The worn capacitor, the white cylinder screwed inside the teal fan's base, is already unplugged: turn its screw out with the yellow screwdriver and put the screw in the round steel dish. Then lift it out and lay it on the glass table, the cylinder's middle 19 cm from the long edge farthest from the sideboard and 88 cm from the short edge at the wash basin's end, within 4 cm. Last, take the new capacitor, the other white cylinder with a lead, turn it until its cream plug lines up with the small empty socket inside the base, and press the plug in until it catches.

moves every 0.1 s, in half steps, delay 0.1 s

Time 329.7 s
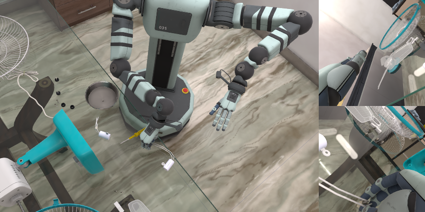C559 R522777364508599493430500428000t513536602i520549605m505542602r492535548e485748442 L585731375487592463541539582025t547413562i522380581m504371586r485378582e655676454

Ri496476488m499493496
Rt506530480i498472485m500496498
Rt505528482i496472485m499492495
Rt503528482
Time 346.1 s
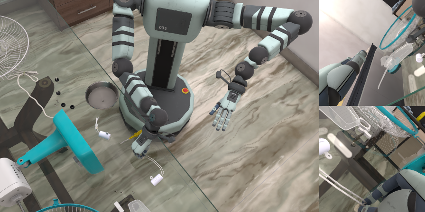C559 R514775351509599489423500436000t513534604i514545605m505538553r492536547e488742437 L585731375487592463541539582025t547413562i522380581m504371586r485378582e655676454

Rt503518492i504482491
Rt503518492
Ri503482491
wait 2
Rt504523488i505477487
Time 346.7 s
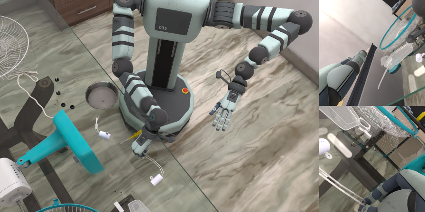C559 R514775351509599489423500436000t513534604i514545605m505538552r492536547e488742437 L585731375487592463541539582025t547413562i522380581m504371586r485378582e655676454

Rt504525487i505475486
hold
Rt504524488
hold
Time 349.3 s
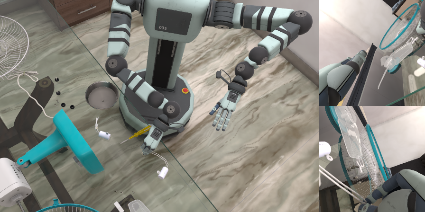C559 R516765352457587476472462412000t514536603i514545605m505538552r492536547e482732432 L585731375487592463541539582025t547413562i522380581m504371586r485378582e655676454

R502482504499484521500
R504482504497484521500
R503482505497484521500
R500482504499484521500
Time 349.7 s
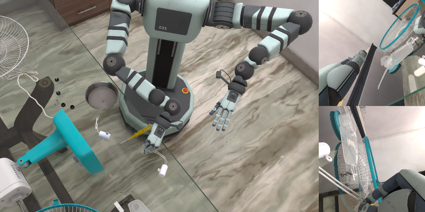C559 R517762352448580470487458410000t514536603i514545605m505538552r492536547e480729431 L585731375487592463541539582025t547413562i522380581m504371586r485378582e655676454

R498484505499484521500
R497482508499484521500
R494482510499484521500
R489480510496484520500t503522489
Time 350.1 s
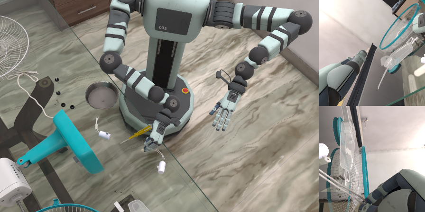C559 R516758353439570462507457410000t513536603i514545605m505538552r492536547e477725430 L585731375487592463541539582025t547413562i522380581m504371586r485378582e655676454

R478478513497484521500
R468476516499484521500
R467478519499488516500
R470482517499490512500
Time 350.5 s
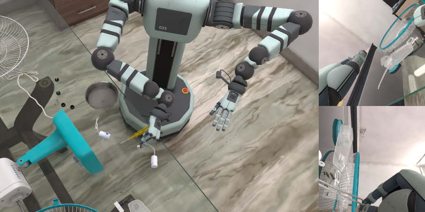C559 R512753355434560454524458412000t512536603i514545605m505538552r492536547e469719430 L585731375487592463541539582025t547413562i522380581m504371586r485378582e655676454

R481490512499494507500
hold
hold
hold
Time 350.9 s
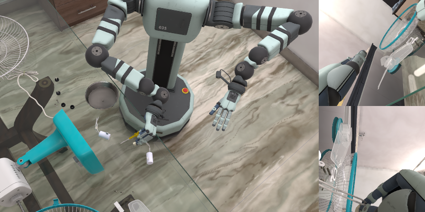C559 R508752357434556451529459414000t512536603i514545605m505538552r492536547e464717431 L584731375487592463541539582025t547413562i522380581m504371586r485378582e656676454

R494480505498496505500
R489462510498488510500
R483452515497484513500
R474452520498482514500
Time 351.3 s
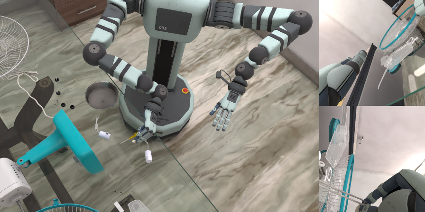C559 R507747358434553447536460416000t512536603i514545605m505538552r492536547e462714431 L585731375487592463541539582025t547413562i522380581m504371586r485378582e655676454

R455456527498482514500
R438464533498482514500 L495498503
R427472537498484514500 L479496502498502501500
R423478538498484514500e448392548 L461494502498506501500
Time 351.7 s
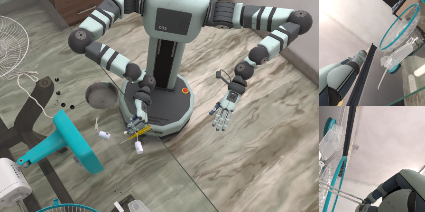C559 R497738363436545437551463422000t512536603i514545605m505538552r492536547e449704436 L584731375486592463541539582025t547413562i522380581m504371586r485378582e655676454

R428488536498486510500t506522489i506473484e474376542 L449492501498508501500
R438494528497488508500t506524487i507472482e509374531 L445490501498508501500
R445498525500490509500t505522489i506474484e543380519 L445492501496508502500
R449500523500492509500e567392509 L444492499496508502500
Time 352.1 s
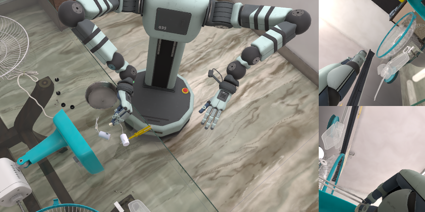C559 R483736370440539430561467428000t513536603i514545605m505538552r492536547e444679445 L573729375484591463546540579025t547413562i522380581m504371586r485378582e650671449

R451502522499492507500t505524487i506472483e588416497 L448494499499508503500
R450504520499494507500t505522489i506474485e604444484 L449494501499508503500
R450504520499494507500e616474469 L449492501496508502500
R451502522499494507500e627510455 L449492501496508502500
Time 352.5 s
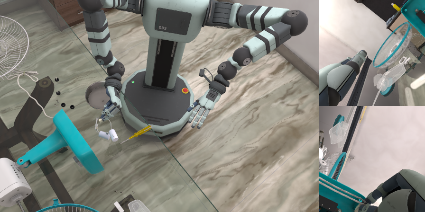C559 R473736374442536427567470432000t513535603i514545605m505538552r492536547e463659444 L562728374480591463549542576025t547413562i522380581m504371586r485378582e642666442

R456500520498494505500e596544450 L453494499498506501500
R460500518500494504500t505525487i507471482e483548475 L452496497498506501500
R457502517499494503500t506530482i508467477e377532510 L452496497498506501500
R451500518497496504500t507534477i510464471e356524534 L450494498500508500500
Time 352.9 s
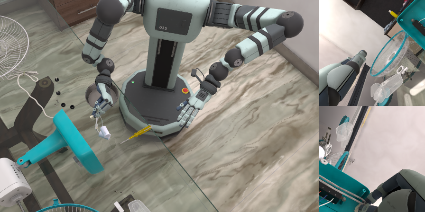C559 R465737377444534425571474435000t513535603i514545605m505538552r492536547e478664436 L552727373478590462553544573025t547413562i522380581m504371586r485378582e634663437

R453500514496494506500t508537473i511462467e393522536 L441494498500508500500
R453508505498494505500t506531481i508466475m500500499r500501499e425522528 L422496492498512501500
R452518493498494505500t506523488i507472482e441524520 L403498486500516500500
R452524479t506519490i506474484e446526522 L393498482500516500500
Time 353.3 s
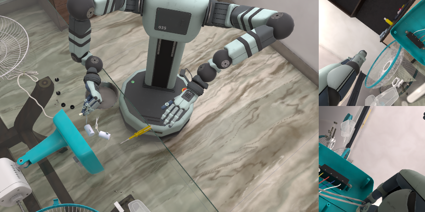C559 R455738378446531422574475438000t512537603i514544605m505538552r492537547e453668443 L537726372475590464558544568025t547413562i522380581m504371586r485378582e624662431

R456526475t506520490e451528522 L389498484500516500500
R462522477t506522489i506473483m500500501r500499500e461524517 L393498486498516501500
R474516484t506521490i506474485 L396498489499516503500
R489508492 L395504492501514502500
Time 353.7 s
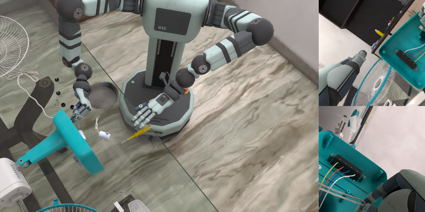C559 R445744373446530421575475439000t513536603i514544605m505538552r492537546e443674448 L513726368471590467566544561025t547413562i522380581m504371586r485378582e605663424

L394510494500514500500
Ri506474484 L395514496498514501500
L396514498498514501500
L394514499499512503500
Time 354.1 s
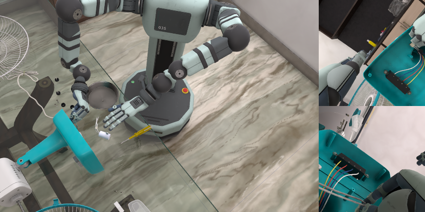C559 R444744372446530421575475439000t513536603i514544605m505538552r492536546e442675447 L490729366468590471572544554025t547413562i522380581m504371586r485378582e586668420

L400512496501512502500
L415512495500510500500
L433512491498508501500
L453516486
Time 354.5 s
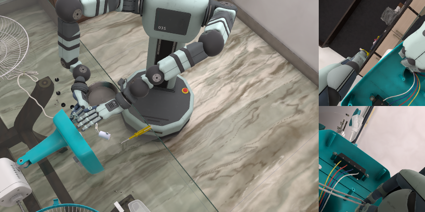C559 R444744372446530421575475439000t513536603i514544605m505538552r492536546e442675447 L469732365466590474576543548025t547413562i522380581m504371586r485378582e567677421

L466518481
L472518480
L479514484
L489506492
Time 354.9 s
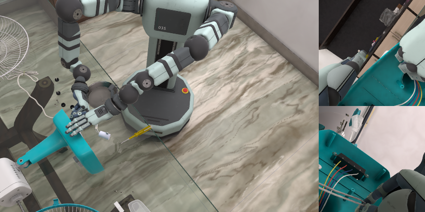C559 R445744372446530421575475439000t513536603i514544605m505538552r492536546e443675447 L462736361465590474577544547025t547413562i522380581m504371586r485378582e556687423

hold
hold
hold
hold
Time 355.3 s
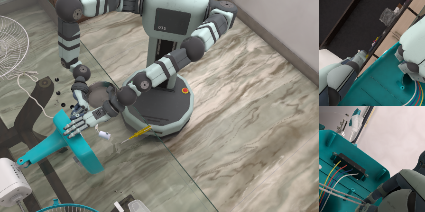C559 R445744372446530421575475439000t513536603i514544605m505538552r492536546e442675447 L460737360465590474577544547025t547413562i522380581m504371586r485378582e553690424

L505498502
R505498502 L508498503
hold
hold
hold
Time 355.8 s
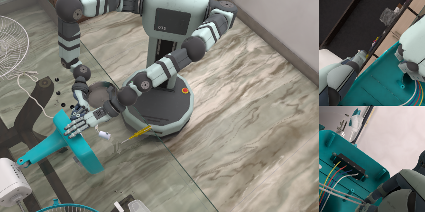C559 R445744372446530421575475439000t513536603i514544605m505538552r492536546e443675447 L461737360465590474577544547025t547413562i522380581m504371586r485378582e554690424

hold
L504502504
L504508504
L505512502
L504512503
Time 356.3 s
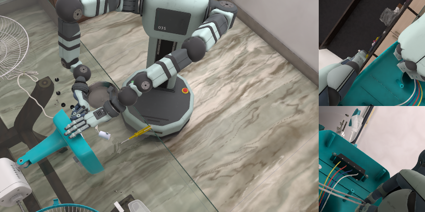C559 R445744372446530421575475439000t513536603i514544605m505538552r492536546e443675447 L461738360465590473577544547025t547413562i522380581m504371586r485378582e554690424

L504512503
L504512503
Rt507520490 L504512503
L504512504
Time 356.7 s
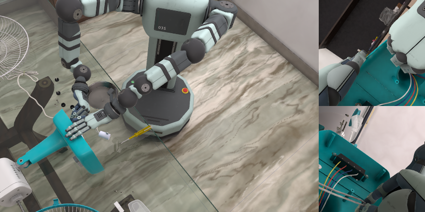C559 R445744372446530421575475439000t513536603i514544605m505538552r492536546e443675447 L461741360465590474577544547025t547413562i522380581m504371586r485378582e554692423

L504512504
L504516503
L504518503
R501500502 L506522504
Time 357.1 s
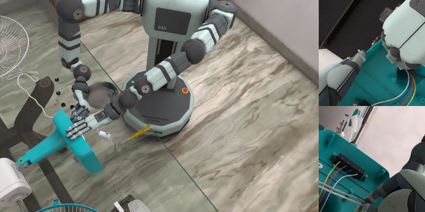C559 R445744372446530421575475439000t513536603i514544605m505538552r492536546e443675447 L461742360464589473576545546025t547413562i522380581m504371585r485376579e554693423

L506528504r501503504
L506532504i500501502
L506534504i500501502
L506538504m500503503r500505507
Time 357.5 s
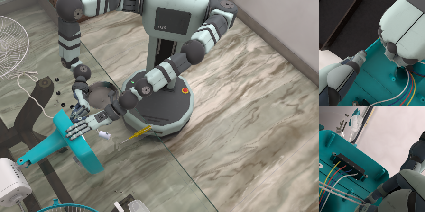C559 R445744372446530421575475439000t513536603i514544605m505538552r492536546e443675447 L461743359463588471576547546026t547413562i522378580m504369583r485374576e554694423

L506542504m500504504r500506508
L507544505r500507509
L507544505m500502503r500509511
L507546505m500501502r500509511
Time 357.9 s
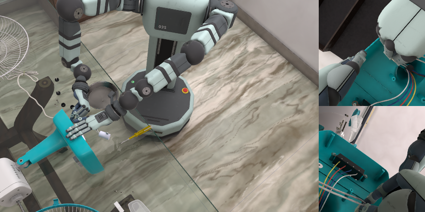C559 R445744373446530421575475439000t513536603i514544605m505538552r492536546e443675447 L461744359462587470575548545026t547413562i523377578m504371584r485373575e554695423

L507546505i500504505r500509511
Li500505506m500503504r500509511
Lm500504505r500510512
Li500506507
Li499506507m499505506r500511513
R499502494500498500500 L507548505i499506507m499505506
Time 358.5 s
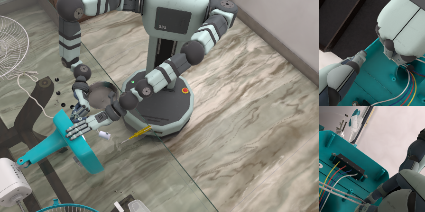C559 R445744372446530421575475439000t513536603i514544605m505538552r492536546e443675447 L461744359461587469575549545026t547413562i523378580m504369583r485375577e554696423

R496506488500494500500 Li499506507m499505506r500512513
R493508486499494498500 Li500506507m500505506r500513514
R492508484497494499500 Lr500513514
R492506484 L510550506r500513514
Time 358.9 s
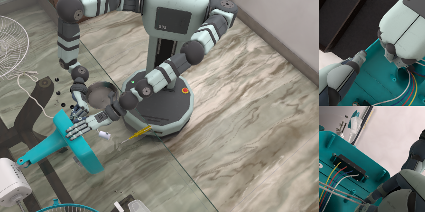C559 R444745371449530419577474442000t513536603i514544605m505538552r492536546e442677447 L461743359461587469575550544025t547413562i522379581m503371585r485377579e554696423

R490506485500498500500 L510552506i500506506
R493502490 Lr501514515
R496500496 Lr501515515
hold
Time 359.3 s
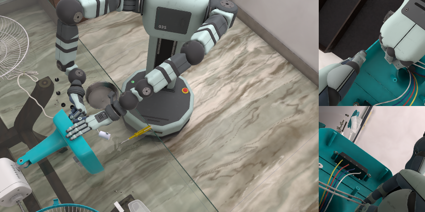C559 R442746369450529418578474443000t513536603i514544605m505538552r492536546e442679446 L461743359461586468575550544024t547413562i523381582m504372587r485375578e554696423

Lr500515516
Li499504504r500516515
Lm500503503
Lr500518517
Lm500502502
R500502496 Li500503504
R501504493 Lr501517516
